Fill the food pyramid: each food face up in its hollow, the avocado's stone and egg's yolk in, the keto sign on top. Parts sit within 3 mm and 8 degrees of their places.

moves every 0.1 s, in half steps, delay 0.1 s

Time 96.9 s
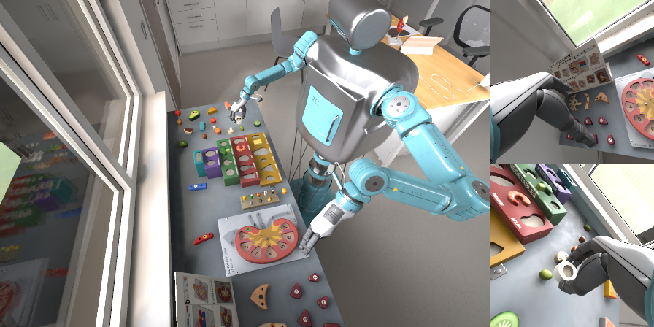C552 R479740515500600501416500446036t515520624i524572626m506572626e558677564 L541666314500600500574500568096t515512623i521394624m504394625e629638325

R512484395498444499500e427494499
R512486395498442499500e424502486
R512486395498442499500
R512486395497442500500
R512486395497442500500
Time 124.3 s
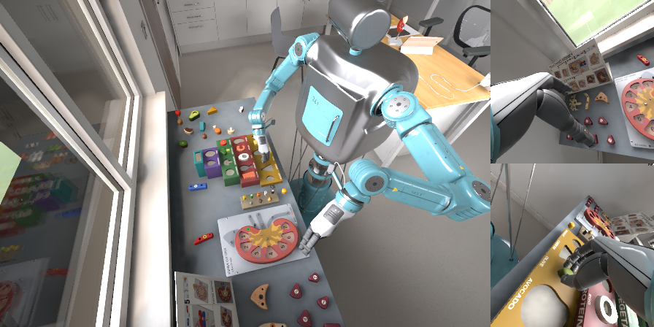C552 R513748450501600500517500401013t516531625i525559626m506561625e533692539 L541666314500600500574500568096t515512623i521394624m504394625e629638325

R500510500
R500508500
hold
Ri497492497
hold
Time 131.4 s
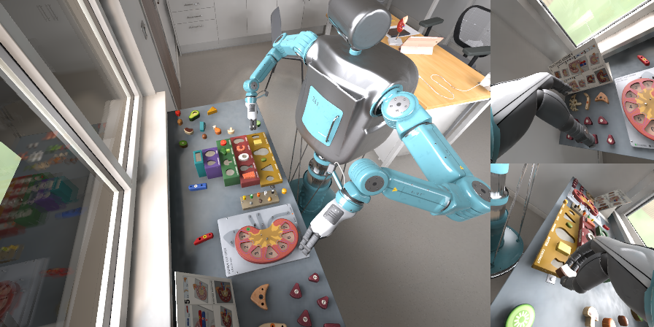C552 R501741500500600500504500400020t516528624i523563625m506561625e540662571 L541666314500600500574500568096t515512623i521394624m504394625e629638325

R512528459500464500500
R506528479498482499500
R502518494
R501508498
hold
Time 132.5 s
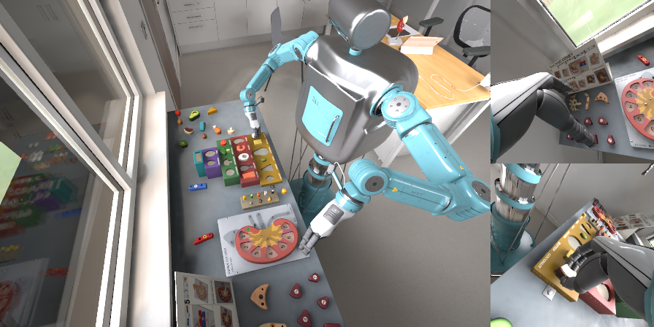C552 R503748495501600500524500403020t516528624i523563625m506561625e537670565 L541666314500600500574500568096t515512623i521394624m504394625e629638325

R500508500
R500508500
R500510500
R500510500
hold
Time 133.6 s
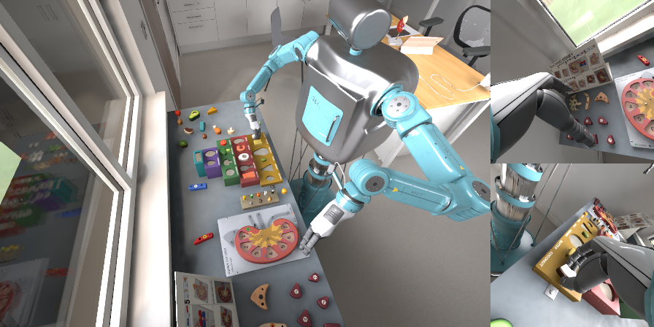C552 R503750495501600500523500403021t516527624i523564625m506562625e537672564 L541666314500600500574500568096t515512623i521394624m504394625e629638325

R502500501t500497500i500503500m500503500
R502486501500500503500t500493500i500507500m500508500
R500470503t500487500i500513500m500517500
R503466522i500513500
R504472547t499493500
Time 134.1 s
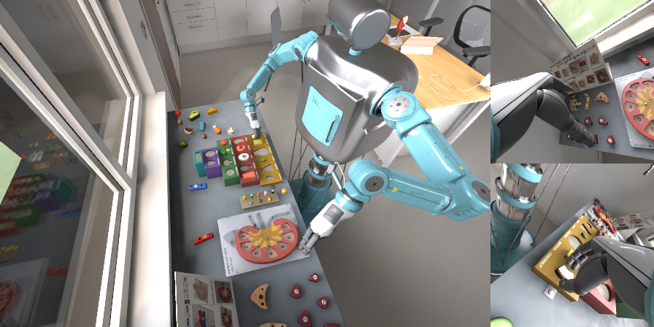C552 R503746495499600500523500403041t516518624i523574625m506574625e537667567 L541666314500600500574500568096t515512623i521394624m504394625e629638325

R506486576e521446535
R508500596500502500500
R509510601
R508518593500502500500
R506522566
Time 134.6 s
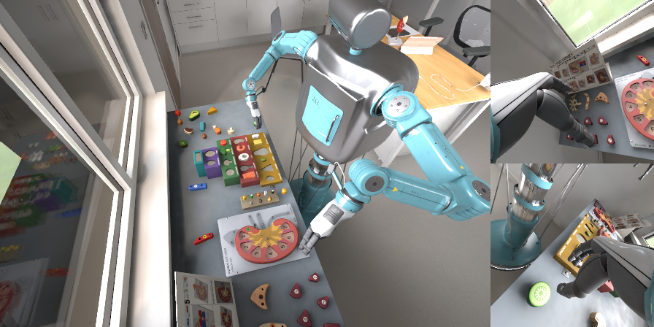C552 R505745518499600500522500403052t515513624i523580625m506580625e545657574 L541666314500600500574500568096t515512623i521394624m504394625e629638325

R505522539
R502514517
hold
hold
hold
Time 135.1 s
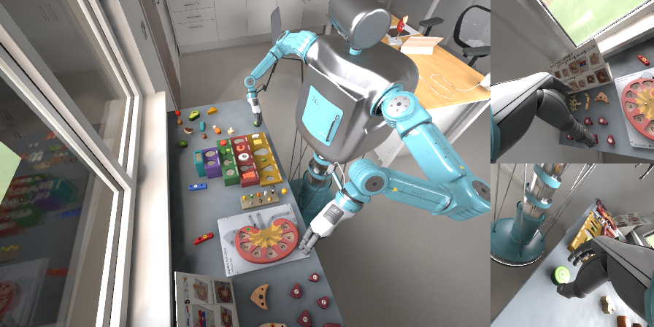C552 R506748525499600500522500402052t515513624i523580625m506581625e547658574 L541666314500600500574500568096t515512623i521394624m504394625e629638325

hold
R500512500t500506500i500495500m500495500
R500524500
R500526500m500495500
R500522500t500504500i500495500m500495500
R500512500t500503500m500495500
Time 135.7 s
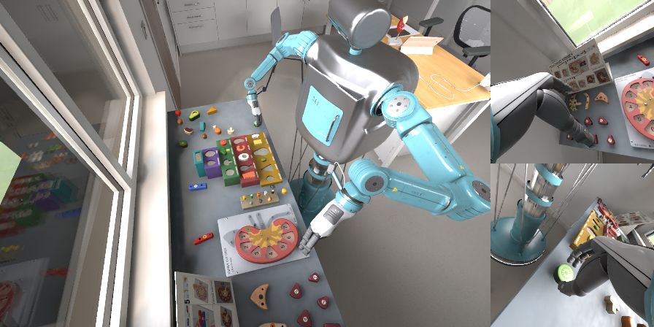C552 R506753525500600500522500402042t515519624i523575625m506575625e547662572 L541666314500600500574500568096t515512623i521394624m504394625e629638325

Rt500503500i500496500m500495500
Rt500498500i500501500m500498500
Rt500503500i500499500
Rt501508499i500497499m500498499
R500498500t501512498i500495499m500497498
R500484500t501508499i500496500m500497499
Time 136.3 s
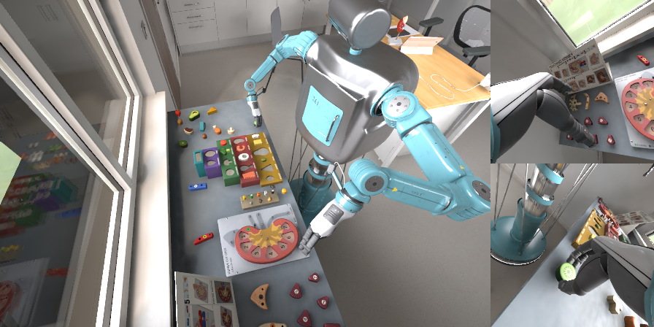C552 R506753525499600500522500402037t515520624i524572625m506572625e547662572 L541666314500600500574500568096t515512623i521394624m504394625e629638325

R499468494t500509499i499495500m500496499
R492450478501500498500m500495499
R482438455i499494499e471462510
R473442431t501510498m500495499e453470501
R470456412e440488489
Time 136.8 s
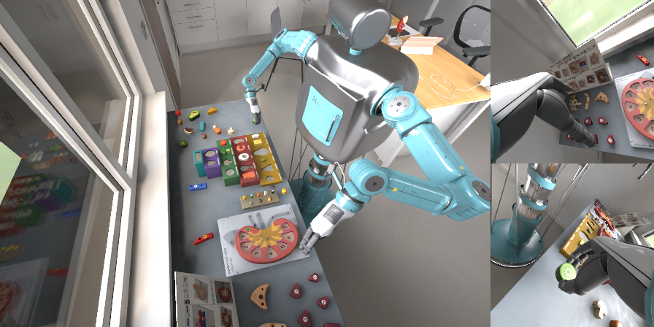C552 R503741516500600501522501402036t515520624i524572626m506571625e541654574 L541666314500600500574500568096t515512623i521394624m504394625e629638325

R464470403t501511498e440514476
R463478399m500495499e452542464
R463482399
R464484397
R462484396
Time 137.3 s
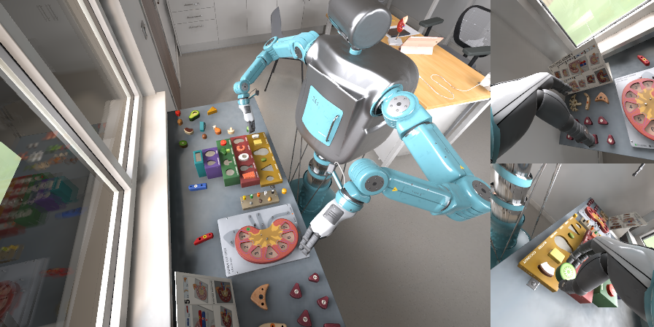C552 R493735490500600501522501402036t515521624i524572626m506571625e528666564 L541666314500600500574500568096t515512623i521394624m504394625e629638325

R459484397
R461484398499502502500
R462482396
R464482397
R463484399
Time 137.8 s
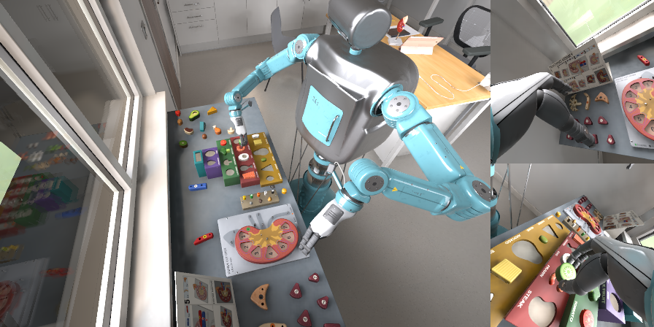C552 R483731462500600501521501402036t515521624i524572626m506571625e517680541 L541666314500600500574500568096t515512623i521394624m504394625e629638325

R463486399
R464486397
R464490397
R464496400
R467510410
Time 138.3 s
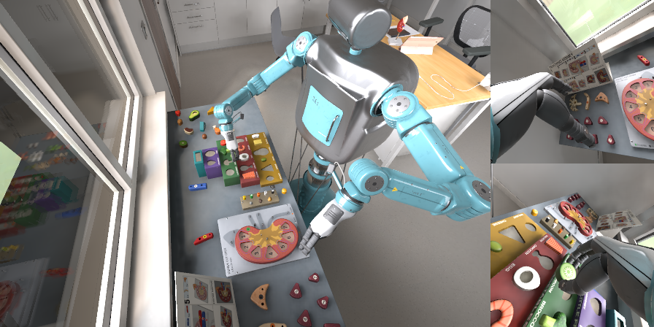C552 R473728435500600501521501402036t515521624i524572626m506571625e506682514 L541666314500600500574500568096t515512623i521394624m504394625e629638325

R473524425
R485534455
R492534481
R497522498
hold
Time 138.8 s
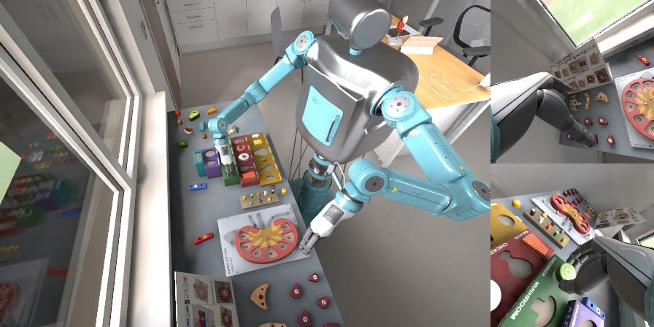C552 R469735424500600501521501402036t515521624i524572626m506571625e505682501 L541666314500600500574500568096t515512623i521394624m504394625e629638325

hold
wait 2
R502502501
R503504500
R503504500
R500506500
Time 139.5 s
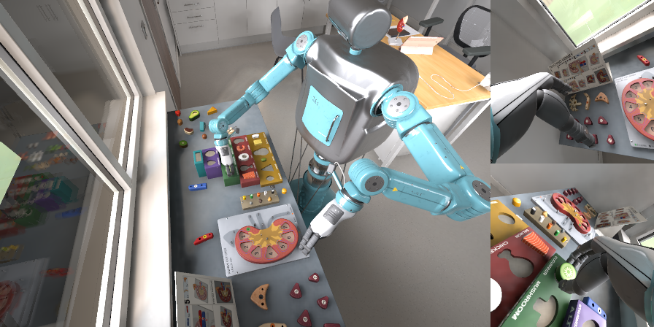C552 R469736424500600500521500402036t515521624i524572626m506571625e505682501 L541666314500600500574500568096t515512623i521394624m504394625e629638325

R500508500
R500508500
R500508500
R500508500
hold
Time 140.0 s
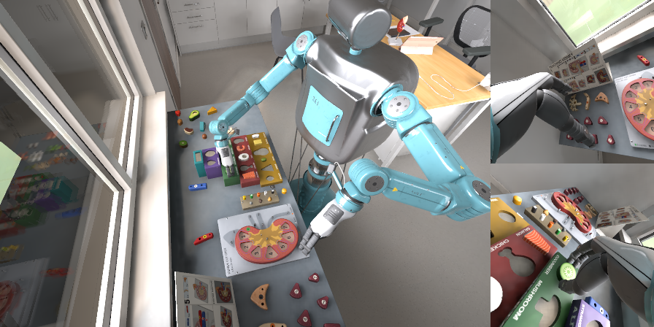C552 R469738424500600500521500402036t515521624i524572626m506571625e506683501 L541666314500600500574500568096t515512623i521394624m504394625e629638325

R500502500
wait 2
R500504500t501505499i500497499m500497499
Rt500501500i500500501m500499500
Rt500499500i500501500m500501500
R500502500t500499500i500502500m500502500
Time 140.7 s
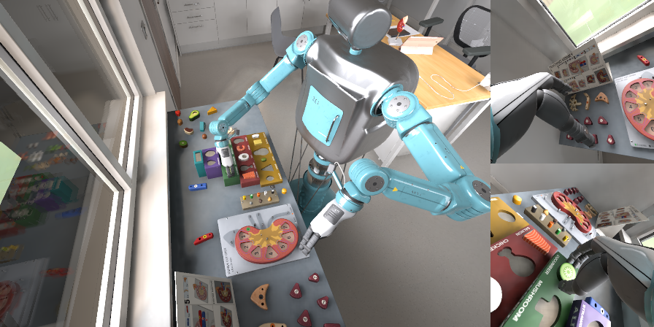C552 R469738424500600500521500402038t515519624i524571626m506572625e506683501 L541666314500600500574500568096t515512623i521394624m504394625e629638325

R500502500t500499500i500504500m500503500
R500498500t500498500i500504500m500504500
R500484500500500500500t500495500i500508500m500508500
R499468502t500496500m500506500
R500444500i500503500m500503500
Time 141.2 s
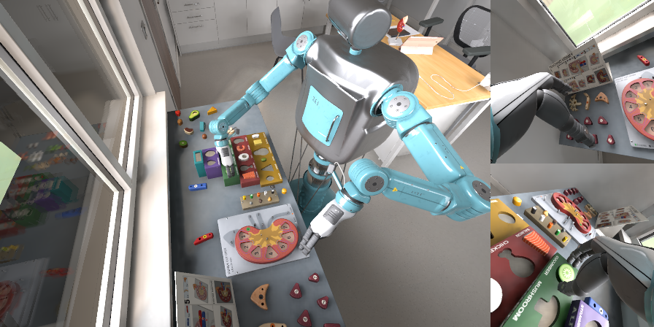C552 R469735424500600500521500402049t515515624i524579625m506579625e505682502 L541666314500600500574500568096t515512623i521394624m504394625e629638325

R500430500
R500438500
R500458500
R500478500
hold
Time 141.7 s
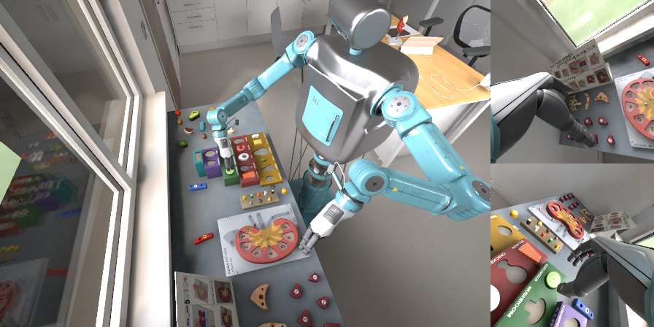C552 R469721424500600500521500402050t515514624i524579626m506579625e502679504 L541666314500600500574500568096t515512623i521394624m504394625e629638325

hold
hold
B499498502
B495491508
R499500502 B490481516
B485471525
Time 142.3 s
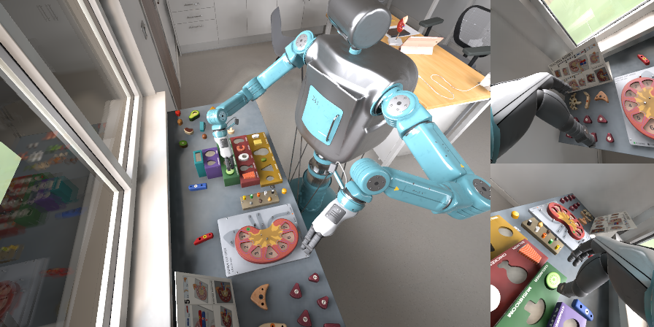C552 R470722425500600501524501403050t515514624i524579626m506579625e501679506 L544666316500600501572500569096t515512623i521394624m504394625e633638330

B481463532
B477456539
B475450544
B473445548
B472443550
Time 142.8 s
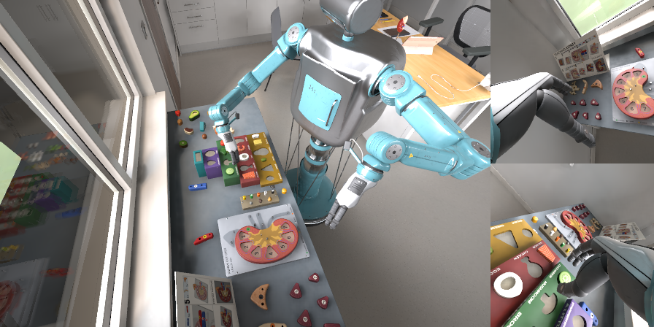C552 R475721434500600500538500408050t515514624i524579626m506579625e493679519 L566666339499600500560500580096t515512623i521394624m504394625e651638366

B472442550
B472443549
B473446547
B475450544
B478456539
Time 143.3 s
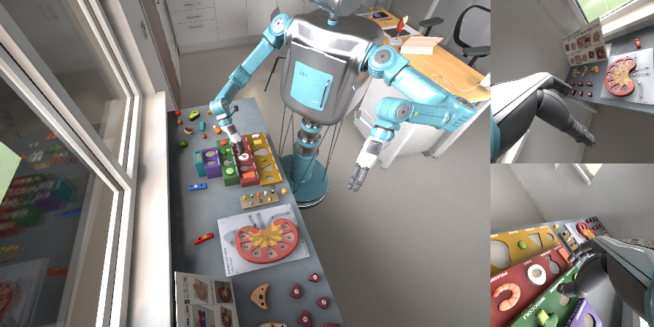C552 R479721447500600500555500416050t515514624i524579626m506579625e481679533 L586665370499600500545500589096t515512623i521394624m504394625e664638412

B482463532
B486472525
B490481517
B495491509
hold
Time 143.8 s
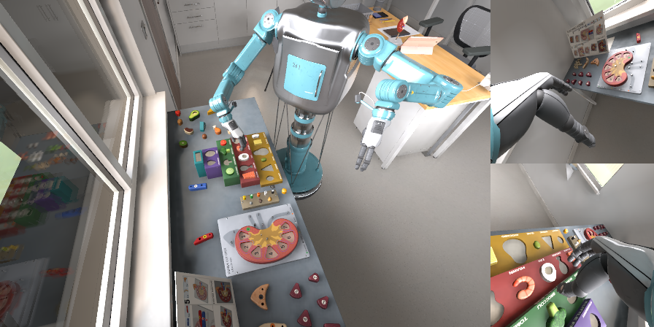C552 R480721453500600500562500421050t515514624i524579626m506579625e475679539 L593665385500600500537500593096t515512623i521394624m504394625e668638433

hold
hold
hold
hold
hold
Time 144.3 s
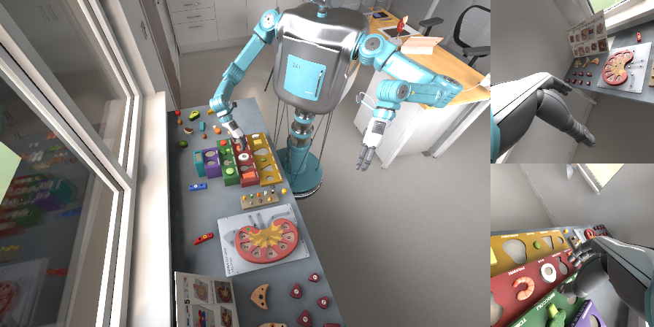C552 R480721452500600500562500421050t515514624i524579626m506579625e475679538 L593666385500600500537500593096t515512623i521394624m504394625e668638433

hold
L500502500
R500498500 L500506500e498510499
R500498500 L500512500e498518499
Re493514499 L500520500e498524499
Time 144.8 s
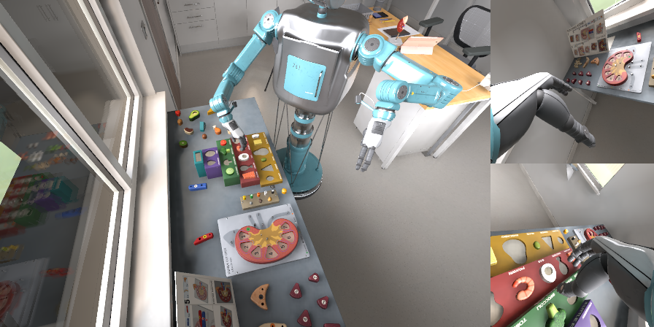C552 R480721452500600500562500421050t515514624i524579626m506579625e475680538 L593667385500600500537500593096t515512623i521394624m504394625e668640433

Re491518498 L500524500e498528499
Re488524499 L500528500e498532496
Re487526497 L498532499e498536496
Re485528496 L498536499e500538497
R500498500e487532494 L500540500e500540497
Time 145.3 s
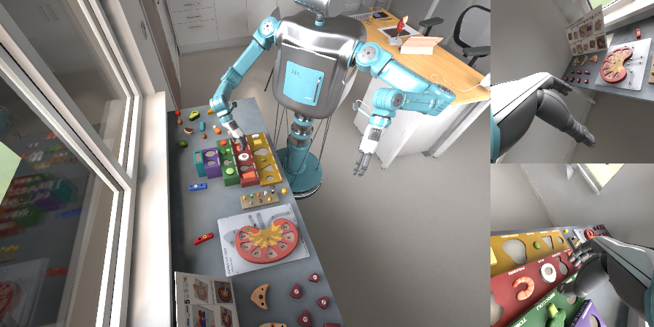C552 R480721452500600500562500421050t515514624i524579626m506579625e471687538 L593675385500600500537500593096t515512623i521394624m504394625e667649432

Re485534493 L500542500e501540498
Re483532492 L500542500e501540496
Re483532492 L500542500e501540496
Re485532490 L500542500e502538497
Re486532489 L500540500e502536497
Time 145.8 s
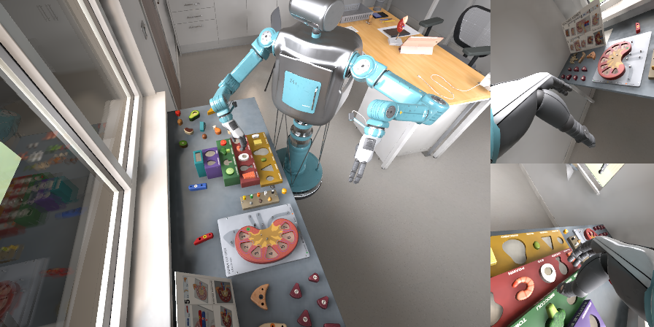C552 R480721452500600500562500421050t515514624i524579626m506579625e467696536 L593687385500600500537500593096t515512623i521394624m504394625e668660432

Re486530489 L500538500e502532497
Re487528490 L500536500e501530498
Re489524491 L500532500e503526500
R500502500e489520491 L502526501e503520500
Re492518494 L502522501e503516500
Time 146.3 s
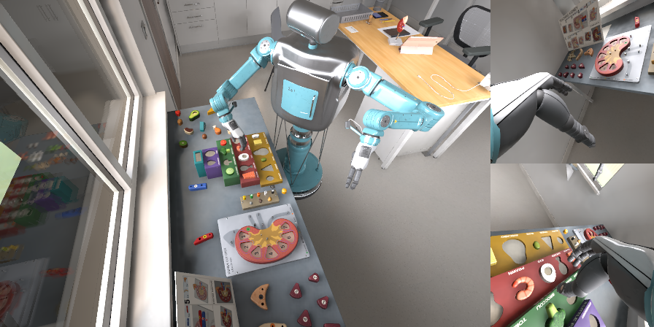C552 R480721452500600500562500421050t515514624i524579626m506579625e464703533 L593696385500600500537500593096t515512623i521394624m504394625e669667431

L500516500e504512501
L500510500e498506499
Le500504500
hold
hold
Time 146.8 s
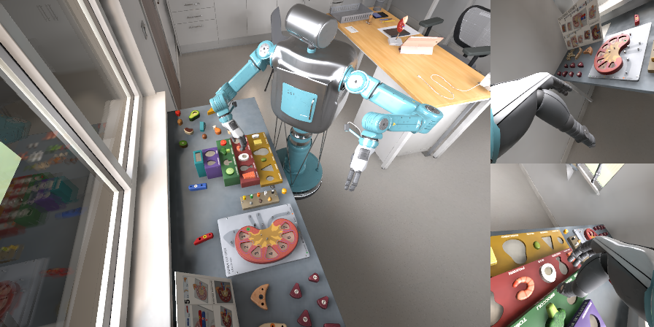C552 R480721452500600500562500421050t515514624i524579626m506579625e463704532 L593698385500600500537500593096t515512623i521394624m504394625e669669431

R493488502500502500500t500498500i500502500m500502500
R481476508500506500500
R454474520500516500500
R428486530500524500500 L500500500
R409502538501530498500
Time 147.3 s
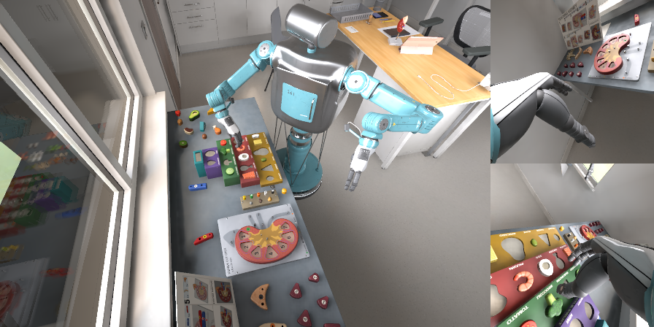C552 R471717456500600500553500415054t515512624i524581625m506581625e460702537 L593698385499600500537500593096t515512623i521394624m504394625e669669431

R399514540500534500500
R397522541500534500500
R398524542500534500500
R397526543502534501500
R397528543502534501500
